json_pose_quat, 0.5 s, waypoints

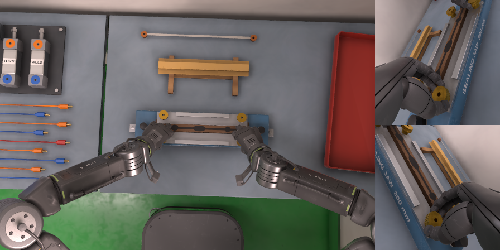R 486 -124 70, 0 -1 -100, 90 44 -1, 21, tips 14 23 104, 20 55 105, 5 57 105, -8 35 48, -18 34 44. L 486 105 70, -2 1 -100, -78 63 2, 21, tips 12 -24 104, 20 -57 105, 5 -59 105, -8 -34 48, -18 -34 43. Base. Camera 403 25 1240, 11 1 -99, 3 -100 0
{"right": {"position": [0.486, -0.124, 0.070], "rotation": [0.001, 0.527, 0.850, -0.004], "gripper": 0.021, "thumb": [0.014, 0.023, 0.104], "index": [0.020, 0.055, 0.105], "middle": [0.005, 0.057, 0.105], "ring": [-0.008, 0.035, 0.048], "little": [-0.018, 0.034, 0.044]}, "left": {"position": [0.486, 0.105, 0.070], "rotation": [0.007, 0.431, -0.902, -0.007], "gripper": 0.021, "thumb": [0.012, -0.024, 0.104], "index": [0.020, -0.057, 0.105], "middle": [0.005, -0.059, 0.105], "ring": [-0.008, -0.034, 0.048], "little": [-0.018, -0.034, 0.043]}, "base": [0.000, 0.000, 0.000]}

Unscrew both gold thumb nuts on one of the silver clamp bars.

{"right": {"position": [0.487, -0.124, 0.070], "rotation": [-0.002, 0.073, 0.997, -0.002], "gripper": 0.006, "thumb": [0.013, 0.045, 0.096], "index": [0.019, 0.045, 0.102], "middle": [0.005, 0.044, 0.101], "little": [-0.018, 0.035, 0.043]}, "left": {"position": [0.488, 0.105, 0.070], "rotation": [0.002, 0.803, -0.596, -0.004], "gripper": 0.005, "thumb": [0.016, -0.054, 0.091], "index": [0.018, -0.039, 0.100], "middle": [0.005, -0.041, 0.098], "ring": [-0.009, -0.035, 0.047], "little": [-0.018, -0.036, 0.042]}}
